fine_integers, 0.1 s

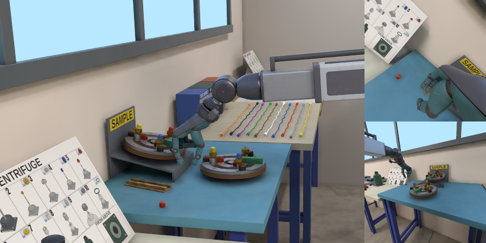R 750 45 961, 0 0 -100, 100 0 0, 25, tips 15 28 121, 24 67 123, 6 68 123, -8 31 79, -18 32 71. Base. Camera 368 1379 1369, 28 -94 -21, -96 -27 -4
74995,4491,96138,22220,22162,-53,2471,1513,2771,12147,2365,6726,12264,641,6758,12280,-841,3150,7860,-1819,3192,7052,0,0,0

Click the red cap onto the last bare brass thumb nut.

78188,9244,94685,22205,22175,57,2504,1522,2681,12183,2362,6650,12258,638,6741,12273,-839,3126,7771,-1794,3195,7034,2,4,1
